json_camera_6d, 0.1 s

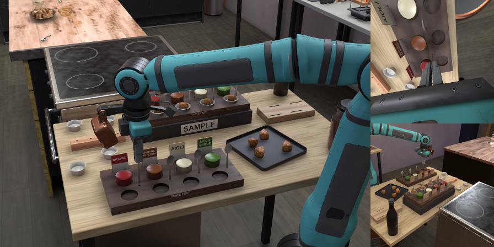R -122 86 1172, -2 87 50, 33 48 -82, 4. Camera 1587, 0 -87 -50
{"arm": {"position": [-0.122, 0.086, 1.172], "rotation": [0.945, -0.148, 0.291, 0.326, 0.477, -0.816], "gripper": 0.004}}

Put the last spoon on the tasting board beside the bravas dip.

{"arm": {"position": [-0.123, 0.099, 1.179], "rotation": [0.945, -0.148, 0.291, 0.326, 0.483, -0.813], "gripper": 0.005}}
